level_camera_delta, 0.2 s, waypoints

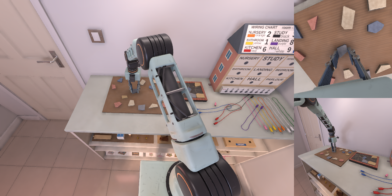R -89 672 612, -1 100 0, 99 1 -10, 37. Base. Camera 706, 0 78 62, 100 0 0

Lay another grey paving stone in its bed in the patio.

R504487500500502500495 B500500500
